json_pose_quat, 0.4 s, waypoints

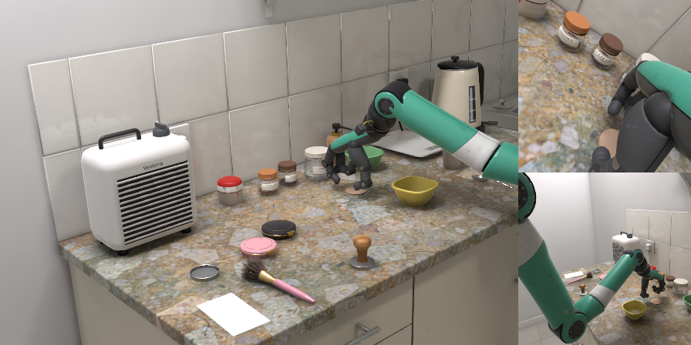R 636 167 24, 0 0 -100, 100 0 0, 31, tips 24 22 136, 24 94 138, 8 54 93. Camera -513 1343 649, 74 -58 -33, -63 -77 -5
{"arm": {"position": [0.636, 0.167, 0.024], "rotation": [0.001, -0.707, -0.707, -0.002], "gripper": 0.031, "thumb": [0.024, 0.022, 0.136], "index": [0.024, 0.094, 0.138], "middle": [0.008, 0.054, 0.093]}}

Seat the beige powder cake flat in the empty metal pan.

{"arm": {"position": [0.635, 0.157, 0.023], "rotation": [0.000, -0.707, -0.707, 0.000], "gripper": 0.032, "middle": [0.008, 0.055, 0.093]}}
